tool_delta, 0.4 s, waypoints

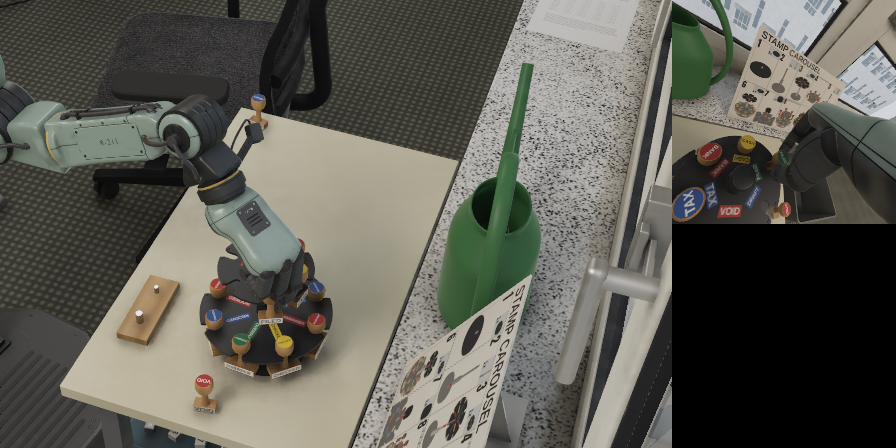R -44 1105 991, 0 100 0, 72 0 -69, 10, tips 20 36 148, 21 76 150, 9 54 76, -14 52 67. Camera 2032, 3 70 71, 100 -4 0

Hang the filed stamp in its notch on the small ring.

R511487506500501499490t501508498i501492498m500500500r500499500
